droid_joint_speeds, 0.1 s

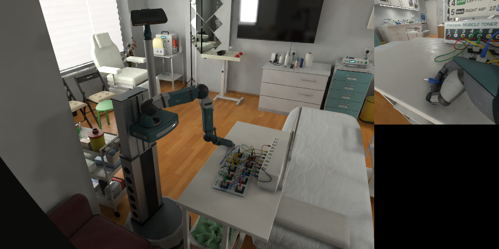R joints -52 74 103 -52 58, 391 477 847, -11 68 -72, 99 16 0, 10, tips 19 27 107, 19 61 107, 6 43 72. Torso joints 796. Base. Camera 1025 -964 1915, -50 71 -49, 82 57 -3

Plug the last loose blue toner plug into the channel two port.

[0.00, 0.00, 0.00, 0.00, 0.00, 0.92, 0.011, 0.038, 0.003, 0.000, 0.000, 0.000, 0.000, 0.000, 0.000, 0.000, 0.000, 0.000, 0.00]
